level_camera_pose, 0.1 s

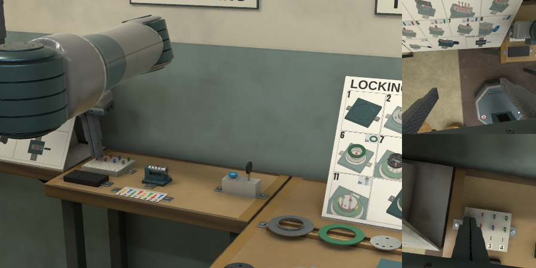R -271 552 1581, 9 98 18, 90 -1 -43, 1. L -525 284 1528, 0 100 0, 94 0 -35, 128. Camera 590, -1 31 95, 100 2 0
R432638645509598518590499457001 L369571632500600500594500465128

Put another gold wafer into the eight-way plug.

R435632643509598519590500457001
